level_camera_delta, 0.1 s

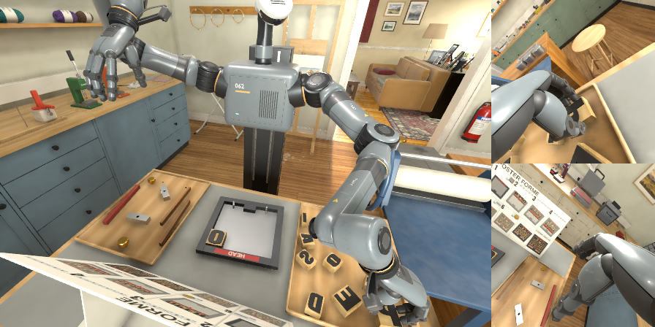R -286 145 545, 0 100 0, -29 0 -96, 96, tips 17 -13 122, 29 106 123, 6 107 125, -18 107 121. L 309 501 211, 0 100 0, -98 0 18, 38, tips 17 -19 123, 26 -74 124, 6 -74 124, -13 -40 63. Base. Camera 538, 1 55 84, 100 -2 0

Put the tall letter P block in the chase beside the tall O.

R500500500 L497473502500502500485t501488498i499507499m500507498r500500498 B500500500
